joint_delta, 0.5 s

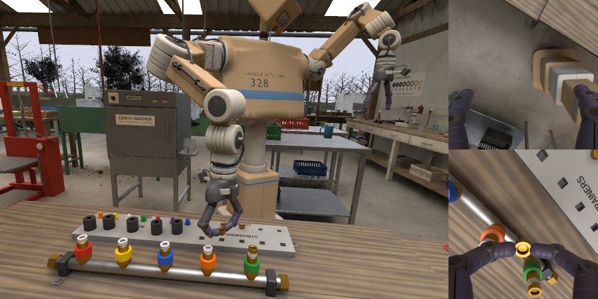R joints 79 39 -113 75 -59 -1 23, 411 -359 951, 0 1 -100, -25 97 1, 15, tips 0 -16 129, 0 15 130. L joints -16 144 19 126 -51 36 -114, 303 360 1261, 0 0 -100, 0 -100 0, 126, tips 0 75 146, 0 -74 147. Torso joints 702. Base. Camera 848 -580 1275, -87 44 -23, 44 90 4

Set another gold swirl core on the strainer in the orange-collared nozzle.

R505492476380510565410485t500516489i500475483 L501500500501500501500500 B500500500
